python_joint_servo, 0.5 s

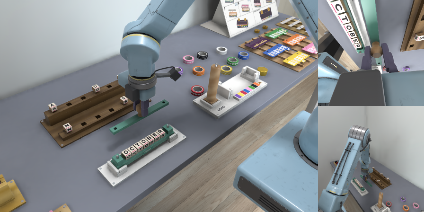R joints -25 36 15 112 -27 40 -49, 440 281 98, 0 0 -100, 100 0 0, 22. Torso joints 496. Camera -8 635 575, 57 -52 -63, -67 -74 1
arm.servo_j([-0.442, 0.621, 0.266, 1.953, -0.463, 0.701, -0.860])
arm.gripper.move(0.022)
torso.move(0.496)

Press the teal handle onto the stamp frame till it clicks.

arm.servo_j([-0.587, 0.598, 0.256, 2.025, -0.449, 0.641, -0.686])
arm.gripper.move(0.000)
